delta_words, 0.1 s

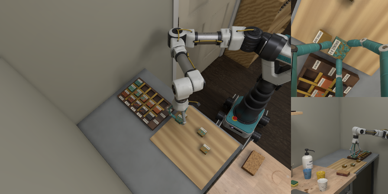R 75 1062 452, 0 100 -7, -71 -5 -70, 40, tips 0 -25 198, 24 12 199, -24 13 199. Base. Camera 1145, -10 87 49, 99 11 0

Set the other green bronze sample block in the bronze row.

R left 50 up 1 away 62 tipaway 0 close 15t500507499i487494496m514495496 B500500500
